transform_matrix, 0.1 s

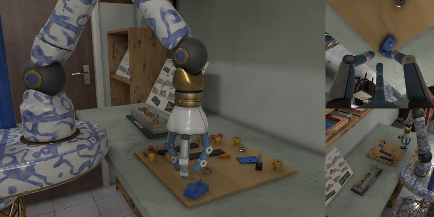R 324 -318 76, -1 0 -100, 38 -93 -1, 28, tips 0 -22 147, 19 11 147, -19 11 146. Base. Camera 39 -784 351, 42 87 -24, 90 -44 -1
matrix: 0.927 0.375 -0.012 0.324 0.376 -0.927 0.005 -0.318 -0.009 -0.009 -1.000 0.076; gripper: 0.028; thumb: 0.000 -0.022 0.147; index: 0.019 0.011 0.147; middle: -0.019 0.011 0.146
base: 0.000 0.000 0.000

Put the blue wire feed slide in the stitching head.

matrix: 0.936 0.351 -0.009 0.322 0.351 -0.936 -0.002 -0.325 -0.009 -0.002 -1.000 0.072; thumb: 0.000 -0.023 0.147
